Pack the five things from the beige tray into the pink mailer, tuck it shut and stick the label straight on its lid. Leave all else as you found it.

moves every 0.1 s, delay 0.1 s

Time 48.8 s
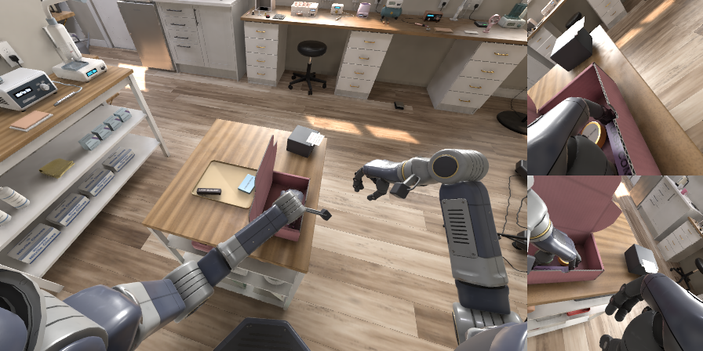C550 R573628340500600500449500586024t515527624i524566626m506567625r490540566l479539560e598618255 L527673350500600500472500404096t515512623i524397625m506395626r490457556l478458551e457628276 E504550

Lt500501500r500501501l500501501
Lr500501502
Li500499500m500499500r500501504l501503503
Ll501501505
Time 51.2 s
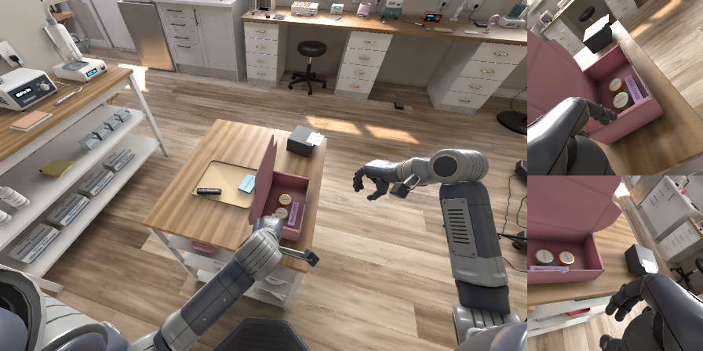C550 R573628340500600500449500586024t515527624i524566626m506567625r490540566l479539560e598618255 L505652310501600501481501402096t515509624i523399626m506397626r490460567l479461559e443635241 E504550

L448505488500497501500
L446505506499502500500
L448504520499507500500
L449503530500513501500
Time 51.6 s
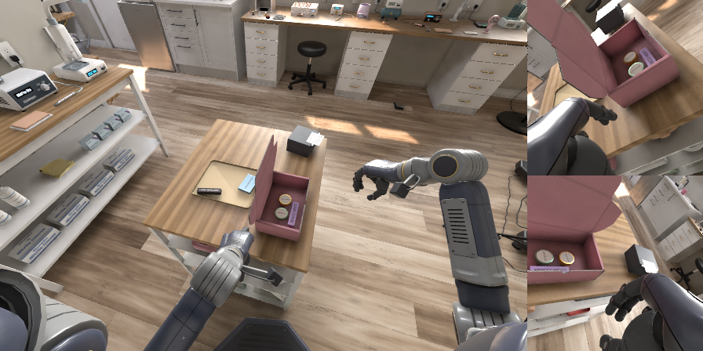C550 R573628340500600500449500586024t515527624i524566626m506567625r490540566l479539560e598618256 L481654306500600500482500402096t515509624i523399626m506397626r490460567l479461559e439628217 E504550

L452501536500516501500
L463500541501515500500
L477500545501513499500
L496500550500509500500
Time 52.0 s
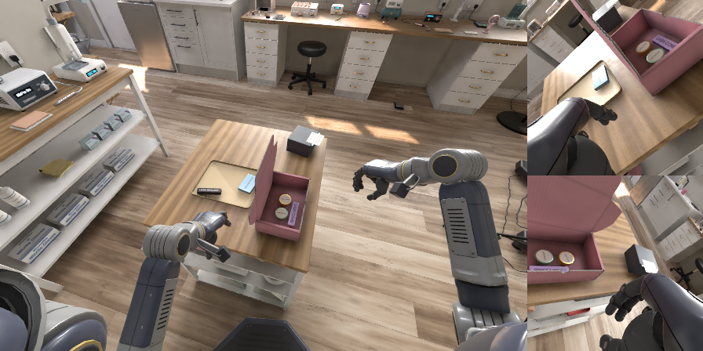C550 R573628340500600500449500586024t515527624i524566626m506567625r490540566l479539560e598618256 L463654322500600500461500408096t515509624i523399626m506397626r490460567l479461559e446634232 E504550

L511500553500505500500
L520500556501504500500
L523501557501503501500
L524501558501503501500
